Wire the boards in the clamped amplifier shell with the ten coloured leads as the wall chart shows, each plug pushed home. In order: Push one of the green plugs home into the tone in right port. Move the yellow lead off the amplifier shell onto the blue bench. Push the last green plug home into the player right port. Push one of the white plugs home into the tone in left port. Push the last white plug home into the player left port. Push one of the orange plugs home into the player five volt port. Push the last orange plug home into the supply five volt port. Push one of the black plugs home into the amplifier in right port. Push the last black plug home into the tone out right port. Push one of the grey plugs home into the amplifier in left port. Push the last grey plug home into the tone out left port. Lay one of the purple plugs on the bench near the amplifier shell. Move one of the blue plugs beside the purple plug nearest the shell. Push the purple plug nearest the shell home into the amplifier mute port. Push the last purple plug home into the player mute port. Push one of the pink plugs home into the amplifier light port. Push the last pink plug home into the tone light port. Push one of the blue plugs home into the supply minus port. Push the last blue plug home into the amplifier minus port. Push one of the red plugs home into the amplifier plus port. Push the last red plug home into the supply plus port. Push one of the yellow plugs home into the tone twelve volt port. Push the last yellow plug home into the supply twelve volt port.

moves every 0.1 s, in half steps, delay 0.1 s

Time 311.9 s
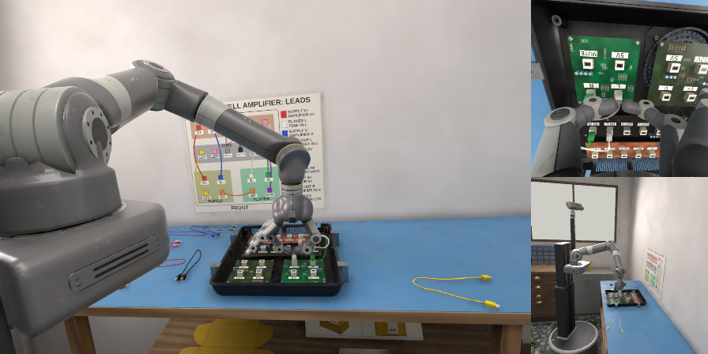C511 R510592445496600500401496513005t500485658i530625657m500513660r470624657e429472436

Rm500495500
Rt500504500m500495500
R500504500t500504500m500495500
R500508500t500505500m500494500
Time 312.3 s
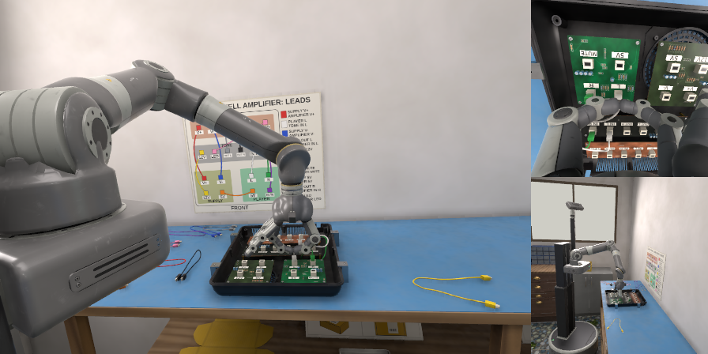C511 R510592445496600500401496513000t500488658i530625657m500509661r470624657e429472436

R501508498t500503498i500499501m500494497r500500501
R501510498t500509494i500494505m500484490r500495504
R500512500t500515489i500493506m500475481r500493506
R500514500t500517489i500492506m500473480r500492506
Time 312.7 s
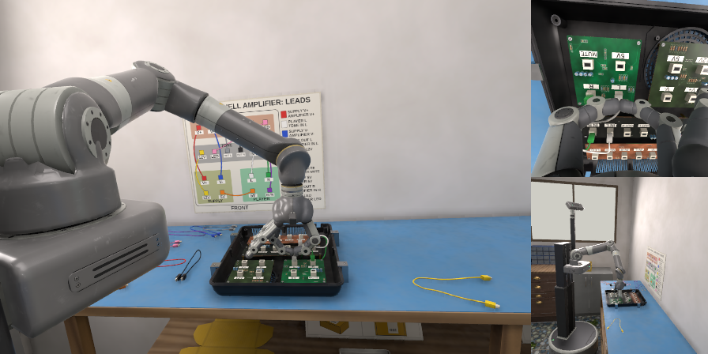C511 R510593445496600500401496513000t500490658i530622659m500508660r470622659e429473437

R500514500i500492506r500492506
R498516499t500516490i500492506m500473482r500492506
Ri500492505r500492505
Ri500492505r500492505
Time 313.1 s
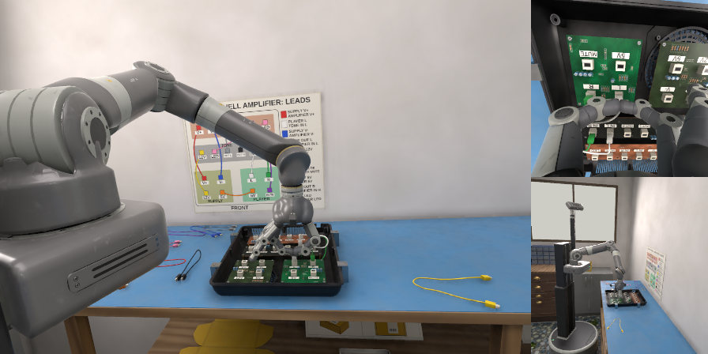C511 R510594445497600501401497513000t500490657i530612667m500508659r470613666e429473437

Ri500492505r500492505
Ri500492505r500492505
Ri500492505r500492505
Ri500492504r500491504
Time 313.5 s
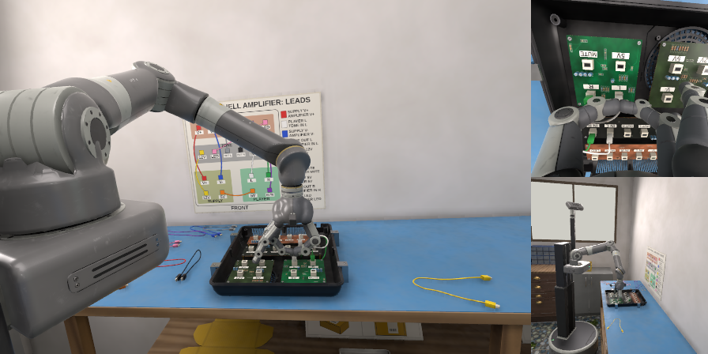C511 R510594445497600501401497513000t500490657i530603672m500508659r470603672e429473437

Rr500493503
Rr500495502e513496498
Ri500497501e524480493
Re527472490
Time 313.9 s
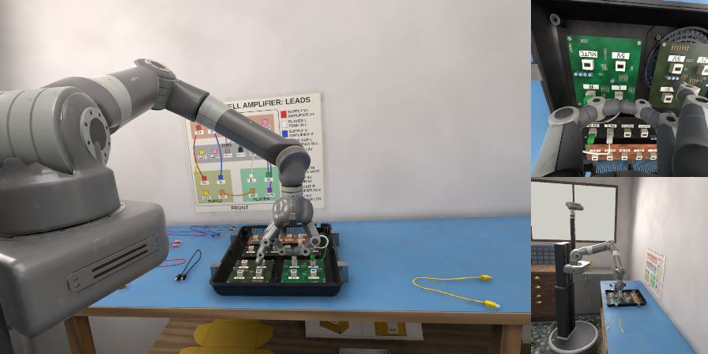C511 R510594445497600501401497513000t500490657i530596676m500508659r470595676e430472436

Re529472489
Rm500473482e532470488
R499508502t500512492i500505498m500478486r500504498
R499500502t500503497i500516492m500492494r500517491
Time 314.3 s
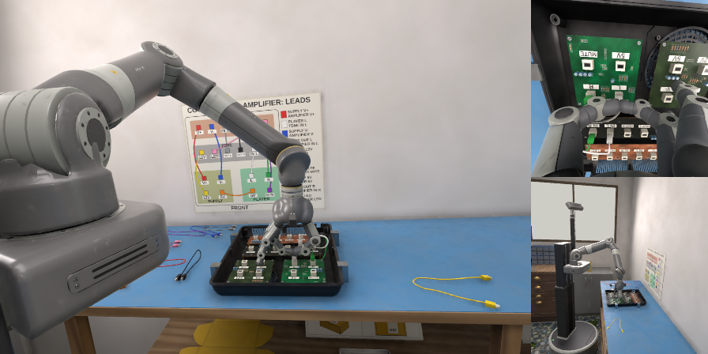C511 R510594445497600501401496513000t500490657i530594676m500508659r470595676e436464433

R499496502500500500500t500493500i500526484m500506499r500521487
Rt500491501m500509501r500522486
R501498498t500491501i500515489m500510501r500517488
R501494498t500494501i500508493
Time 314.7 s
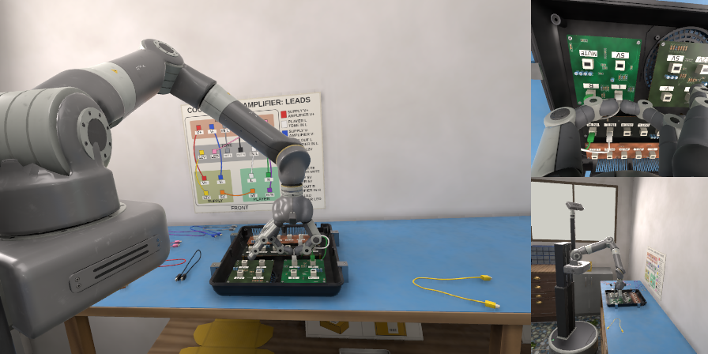C511 R510593445496600501401496513006t500484657i530618662m500513659r470617663e436462433

R499482496t500498501m500503501
R498468493501500498500m500500501
R495454490498500493500m500499500
R487442489493500489500i500503497
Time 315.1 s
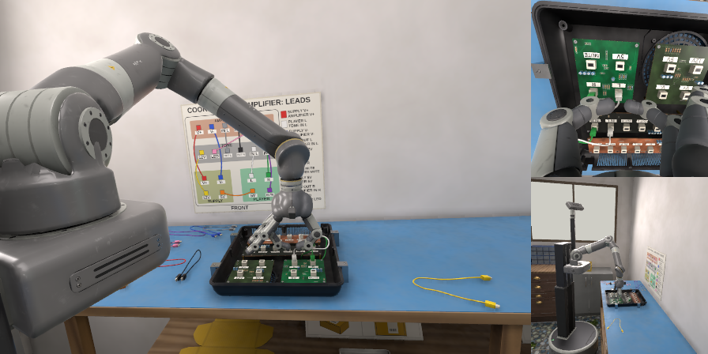C511 R510588443498600501401498513014t500480658i530620661m500518661r470625657e435459432

R471436492486498486500i500503497
R453438496478496490500i500503497
R430450501470492496500i500503497
R413462506461488501500i500503497
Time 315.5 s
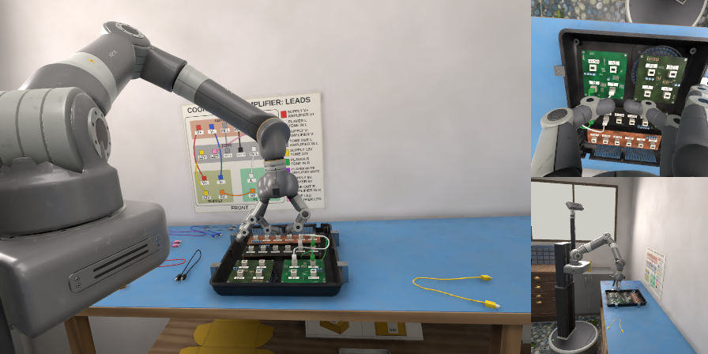C511 R502574442506599489401507510013t500481658i530618663m500517660r470625657e420453428

R397472508456482506500i500503497
R387480509455476508500
R380490509458470506500i500505496
R378498508464464506500
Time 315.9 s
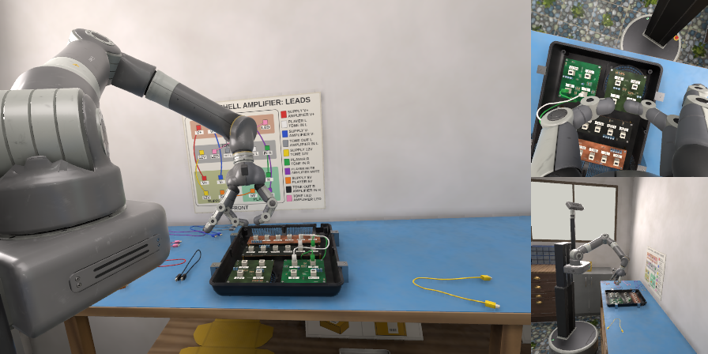C511 R479568443507592460400504492013t500481658i530616665m500517660r470625657e403456426

R379506506471458505500
R380514504476454502500i500505496
R378518504481452500500i500505496
R378522504485452499500
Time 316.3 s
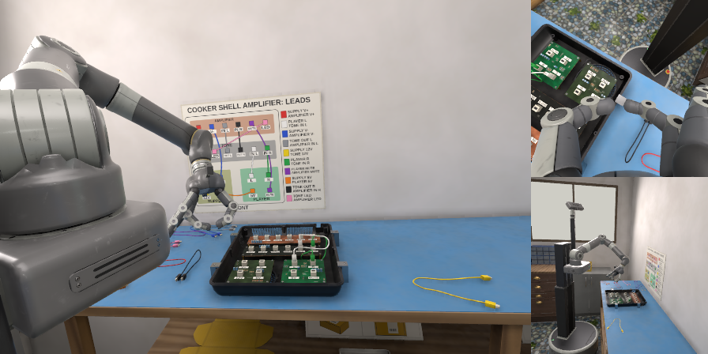C511 R452570444521582447409498460013t500481658i530622660m500517660r470625657e384460419

R378524504487452500500
R380524504490450499500i500502498
R380522503494448500500
R379522500496448501500
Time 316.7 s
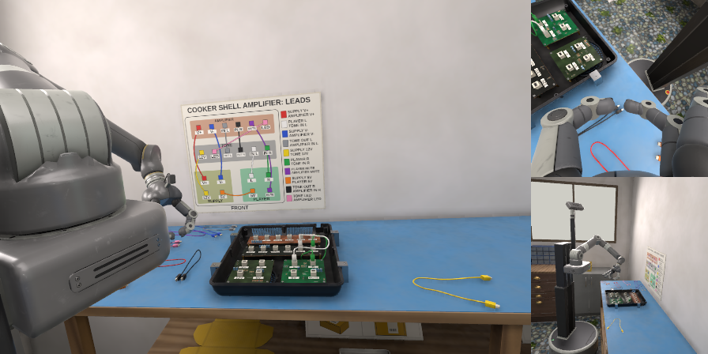C511 R426575445542577453431494428013t500481658i530623659m500517660r470625657e365464406

R384524499496450501500
R389528501496452499500
R399532503496454499500
R407538499496456501500
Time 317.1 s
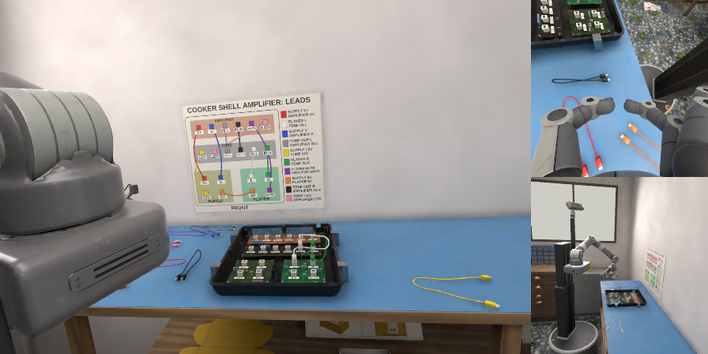C511 R400580445558576470463491407013t500481658i530623659m500517660r470625657e351467390

R418542499497460501500
R428546500498464499500
R441544500498468499500
R451540500499474502500
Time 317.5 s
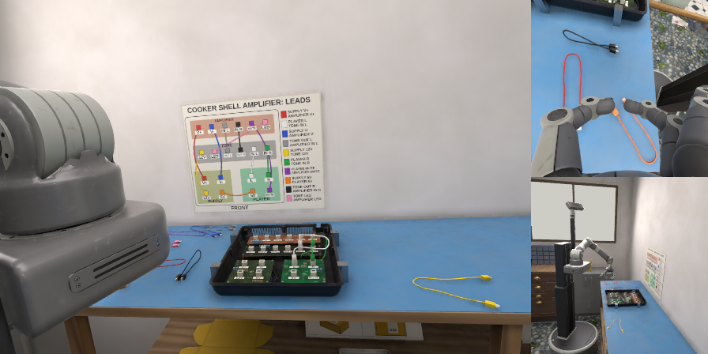C511 R383590446565574486492489401013t500481658i530623659m500517660r470625657e343475379

R466530499499480502500
R479522499500488500500
R489514500502494501500
R497508501
